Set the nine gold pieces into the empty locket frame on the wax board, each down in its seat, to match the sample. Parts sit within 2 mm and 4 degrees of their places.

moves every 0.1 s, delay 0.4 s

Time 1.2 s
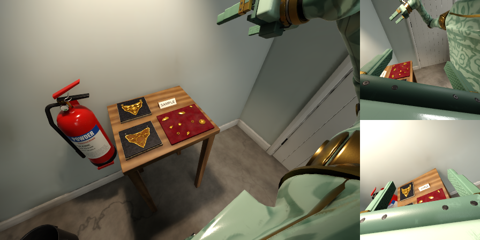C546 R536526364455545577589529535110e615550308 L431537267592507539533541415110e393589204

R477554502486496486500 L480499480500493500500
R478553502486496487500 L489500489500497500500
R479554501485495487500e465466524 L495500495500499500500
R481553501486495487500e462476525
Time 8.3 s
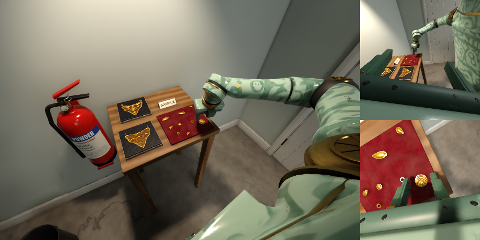C546 R526615366493594533598500522043e598553324 L413537249581507558551541424110e395591181

R500508499
R500505500
R500503500
hold
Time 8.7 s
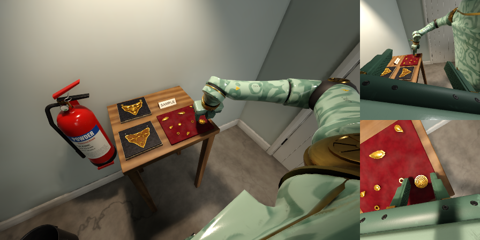C546 R526618366493594533598500522043e597554324 L413537249581507558551541424110e395590181

hold
hold
R501499500500500500482
hold
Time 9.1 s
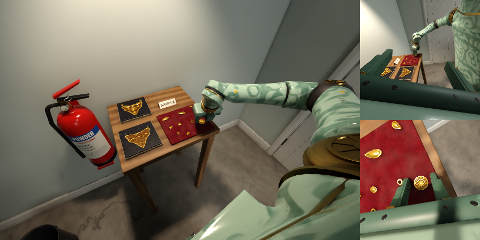C546 R526621366493594533598500522043e597555324 L413537249581507558551541424110e395590181

hold
hold
R500496499
R500490499500500500495
R495485498500499500500
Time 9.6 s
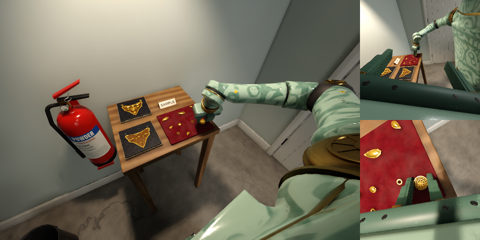C546 R526621366493594533598500522029e597555324 L413537249581507558551541424110e395590181

R487483495500497500500
R474484490500494500500
R462487485500492500500
R454490482500491500500
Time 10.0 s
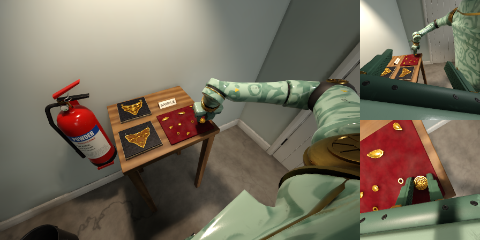C546 R526618366493594533598500522028e597555324 L413537249581507558551541424110e395591181

R452493482500491500500
R451495481500491501500e461507516
R451497481500491501500
R450498481500491500500
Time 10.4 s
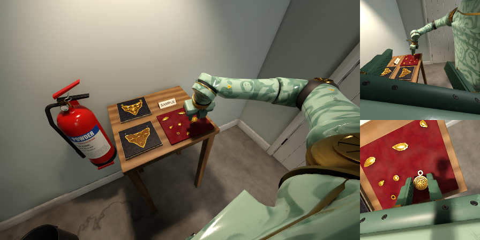C546 R513612361490594532595500531028e591556328 L413537249581507558551541424110e395591181

R450500481500491500500e456497512
R451501480500491501500e456490510
R451502481500491501500e456492507
R453504481499491501500e456494504
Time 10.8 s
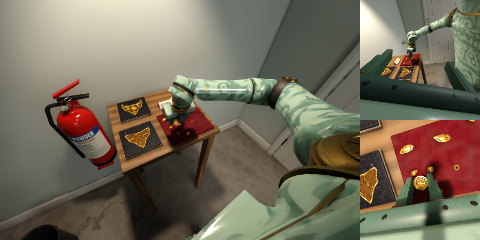C546 R492610353486594530590500543028e575559334 L413537249581507558551541424110e395590181

R457506483500492500500e459498500
R465506486500493500500e467499498
R474507489500495501500e476498498
R485505494500497501500e487497499
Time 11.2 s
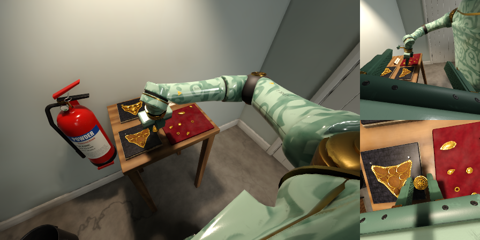C546 R471611345482594528584500555028e555557338 L413537249581507558551541424110e395590181

Re495498500
R500500499
hold
hold
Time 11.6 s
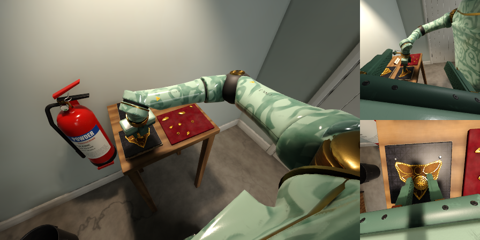C546 R457614340479594526579500562028e540556338 L413537249581507558551541424110e395590181

R501504498
R501508497
R501507498
R501504500
R501502500
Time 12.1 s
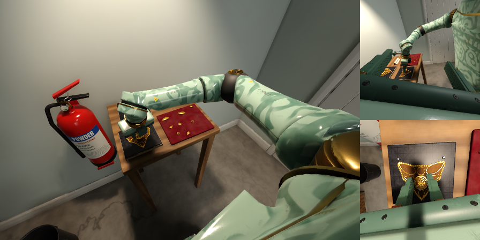C546 R457614339479594526578500562028e539556338 L413537249581507558551541424110e395590181

R500501500
R500501499
hold
hold
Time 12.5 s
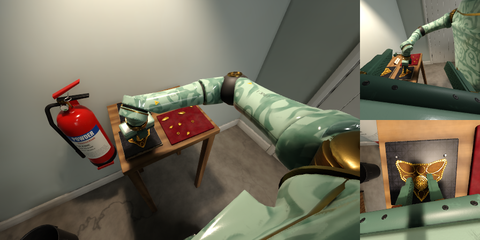C546 R457617339479594526578500562028e539557338 L413537249581507558551541424110e395590181

hold
R500499500500499500510
R500499500500499500508
R501499500500500500500
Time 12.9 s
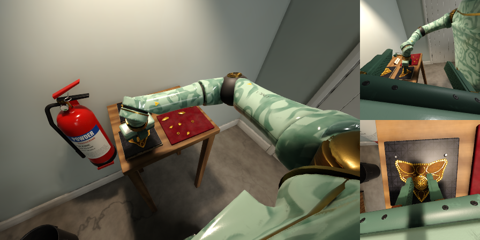C546 R457618339479594526578500562028e539558337 L413537249581507558551541424110e395590181

hold
R500496500
R500490500
R505486502500501500500
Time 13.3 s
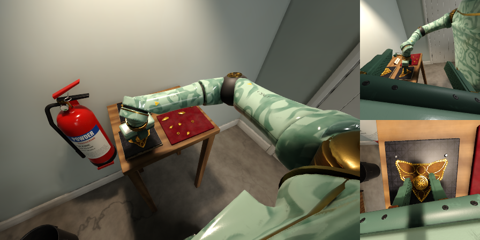C546 R457618339479594526578500563036e539558337 L413537249581507558551541424110e395590181

R514486507500502500500
R524490513500503500500
R534492519500505500500
R541495522500506500500
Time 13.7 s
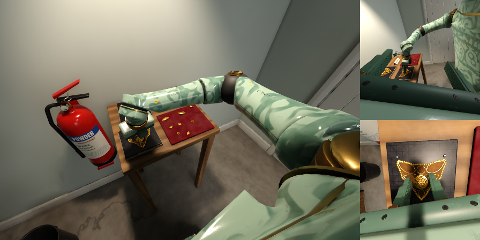C546 R457615339479594526578500563036e539557338 L413537249581507558551541424110e395590181

R543497522500506500500
R543500522500506500500
R542501523500506500500
R541504522500506500500
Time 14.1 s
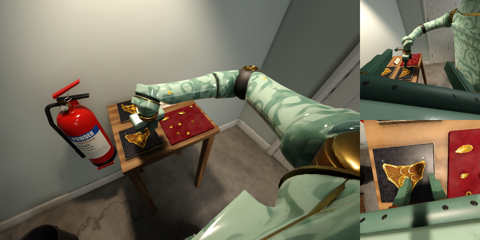C546 R468611345480594527582500558036e549554339 L413537249581507558551541424110e395590181

R538506520500505500500
R532507517501504500500
R522507512501503499500
R512505506500502499500
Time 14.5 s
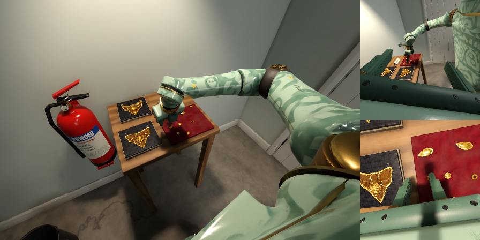C546 R486611355482594529586501550036e566552338 L413537249581507558551541424110e395590181

R505502502
hold
hold
R500500500
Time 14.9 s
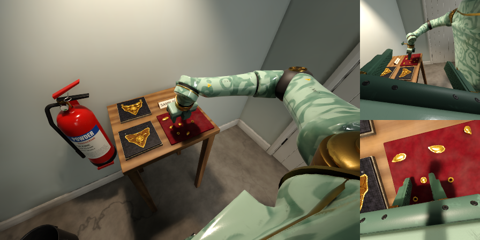C546 R498614361484594530589500546036e577552335 L413537249581507558551541424110e394590181

R500502500500497500491
R500506499500493500500
R499510499500491500500
R499511499500492501500
R500510499500495501500
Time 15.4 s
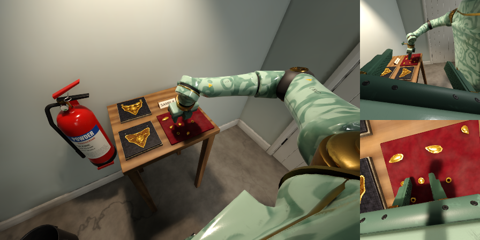C546 R499614362485594530589500545036e578552335 L413537249581507558551541424110e395590181

R501507500
R500504500
hold
hold
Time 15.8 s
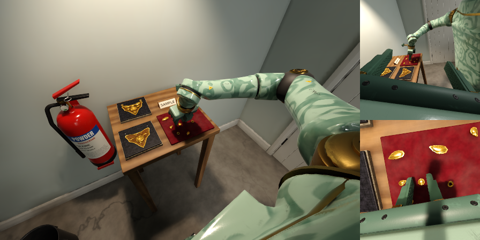C546 R499618362481594528584500555027e579554334 L413537249581507558551541424110e395590181

hold
R500499500500500500482
hold
hold
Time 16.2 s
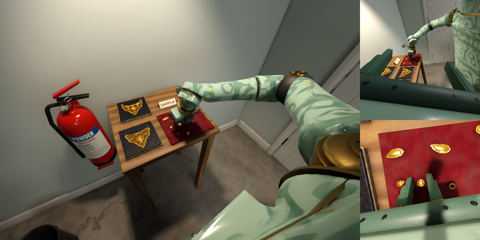C546 R499621362480594528583501556027e579555334 L413537249581507558551541424110e395590181

hold
R501496499501500500496
R501490499501500500505
R496485498500499500500
R488482496500498500500
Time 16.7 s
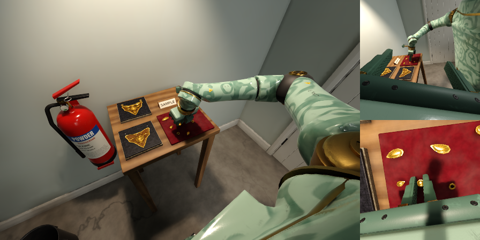C546 R499620362480594528583501556014e579555334 L413537249581507558551541424110e395590181

R477484491500498499500
R465486487500497500500e470496510
R457490484500496500500e461497511
R455494483500496500500
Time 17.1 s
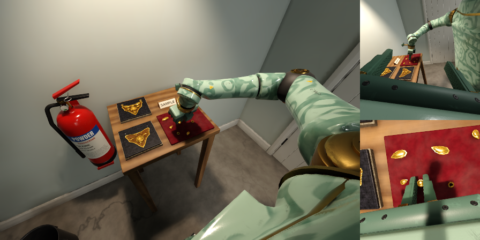C546 R497616361480594528582500557014e579553334 L413537249581507558551541424110e394590181

R454498482500496500500
R453500482500496500500
R456502483500496501500
R458505484500496501500
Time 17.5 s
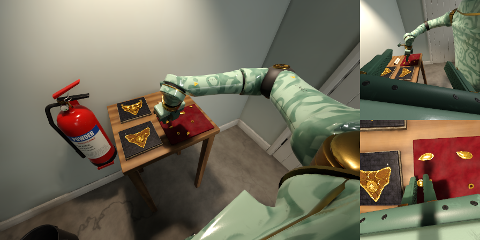C546 R482611356479594527579500561014e568552338 L413537249581507558551541424110e395590181

R467508487
R477508491500498500500
R487506495
R495503498
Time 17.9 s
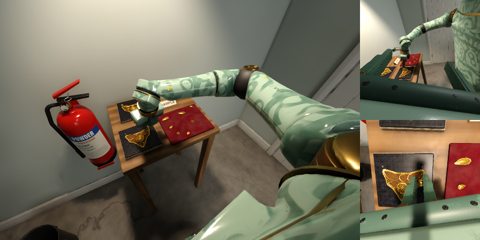C546 R463612348478594526576500565014e549553339 L414537249581507558551541424110e395590181

hold
hold
hold
R501503499
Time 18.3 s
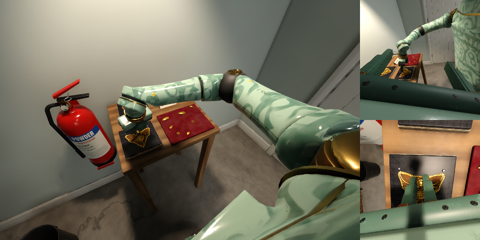C546 R454615345477594525574500567014e538556338 L414537249581507558551541424110e395590181

R501506499
R500506499
R500504499
hold
hold
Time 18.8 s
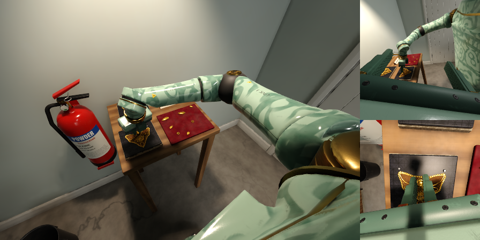C546 R454616345477594525574500567014e538556338 L413537249581507558551541424110e395590181

hold
R500500500500500501511
hold
hold
hold
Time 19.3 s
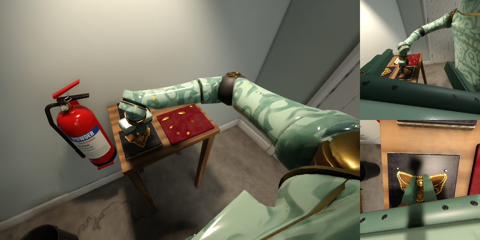C546 R454617345477594525574500567014e538557337 L413537249581507558551541424110e395590181

R501496499
R501490499
R505486504500498500500
R513487511500496499500
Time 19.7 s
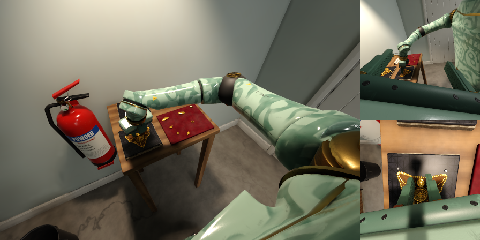C546 R454618345476594525574501567025e538558337 L413537249581507558551541424110e395590181

R524490520501493500500
R534492527500490500500
R540494532500489500500
R541495533500488500500
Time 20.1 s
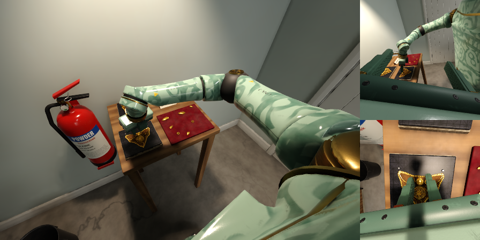C546 R455613346476594525573500569025e539556338 L414537249581507558551541424110e395590181

R541498533500488500500
R541499533500489500500
R541500533500489500500
R541500533500488500500
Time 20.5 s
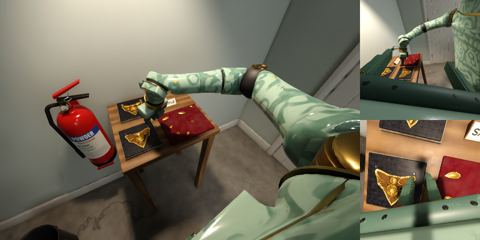C546 R470611358473594521562500578025e554553339 L413537249581507558551541424110e395590181

R541502533500488501500
R541503532500489501500
R540504531500489500500
R537505529501490500500
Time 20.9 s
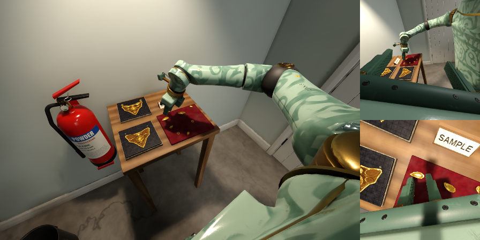C546 R487610372470594516548500588025e569551338 L413537249581507558551541424110e395590181

R531506525501491500500
R522506517500493500500
R513505510
R505502504
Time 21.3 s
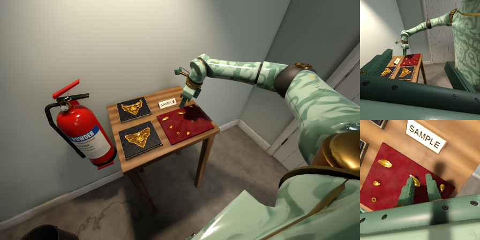C546 R504612386467594511533501595025e578550335 L413537249581507558551541424110e395590181

hold
hold
R500504500501499500500
R500508500
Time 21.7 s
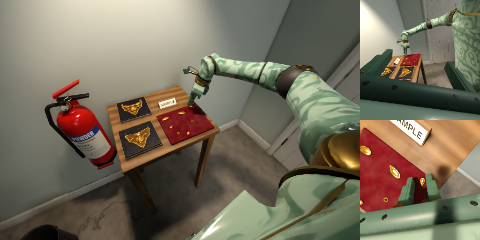C546 R513614392466594508525501597025e579551335 L413537249581507558551541424110e395590181

R500511500
R500511500
R500509500
R500505500
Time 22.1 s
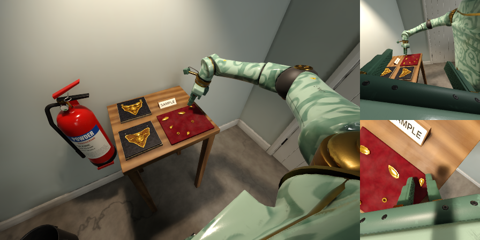C546 R513616392466594509524500597025e579551335 L413537249581507558551541424110e395590181

hold
hold
hold
R501500500500500500484
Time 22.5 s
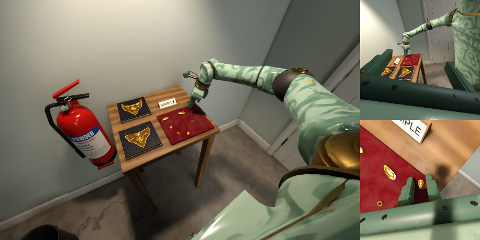C546 R512620393466594509524500597025e578553335 L413537249581507558551541424110e395590181

hold
hold
hold
R500496499
R500490499500500500497
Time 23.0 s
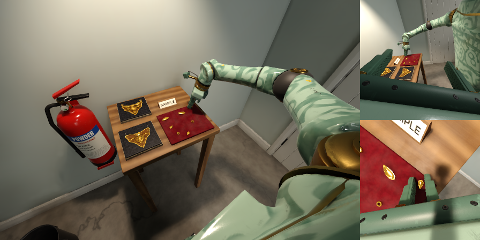C546 R513620393466594509524500597010e578553335 L413537249581507558551541424110e395590181

R496485495500501500500
R489484487500504500500
R480485477500507500500
R471487466500509500500
R465490460500510500500e496495502
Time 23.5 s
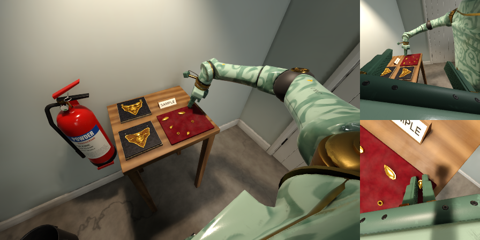C546 R513618392466594509524500597011e579552335 L413537249581507558551541424110e395590181

R463494458499511500500
R463496457499511500500
R463498458500511500500
R463499458500511500500
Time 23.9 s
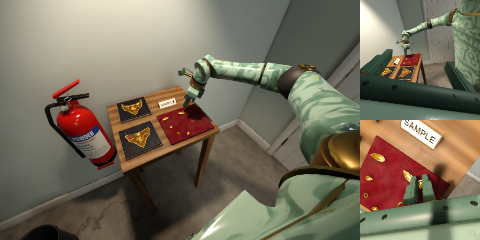C546 R504612383467594512533500594011e580550334 L413537249581507558551541424110e394590181

R463500457499511500500
R464501459499511500500
R463503458500511500500
R464504459500510500500
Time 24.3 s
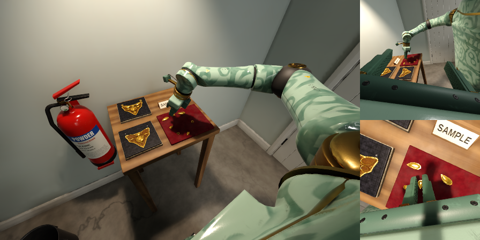C546 R489611366469594517548500588011e574551336 L413537250581507558551541424110e395591181

R466506461500510500500
R473507468500508500500
R481507478500506500500
R489505487500504500500
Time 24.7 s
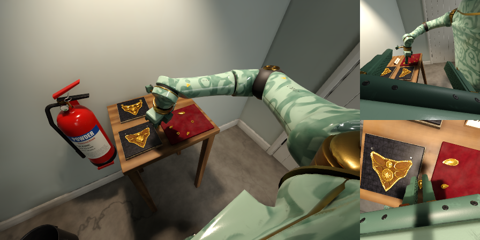C546 R473612348472594521561500579011e560554339 L413537250581507558551541424110e395590181

hold
hold
hold
hold
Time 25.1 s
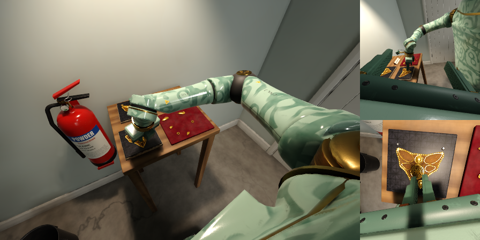C546 R461614335475594525570500571011e544557338 L413537250581507558551541424110e395590181

R500503499
R500506499
R500507499
R500505500
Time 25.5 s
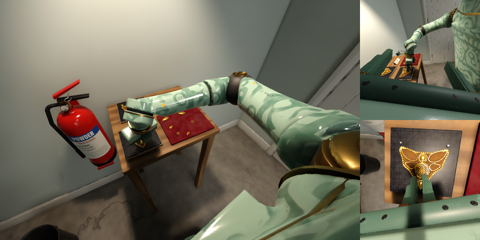C546 R460615333476594525571500570011e543557338 L413537249581507558551541424110e395590181

hold
hold
hold
R500500500500500501514
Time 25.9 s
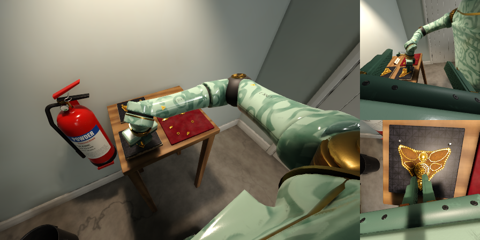C546 R460618333476594525571500570011e542559338 L413537249581507558551541424110e395591181

hold
R501499499500500500500
hold
R500496500
R500491500
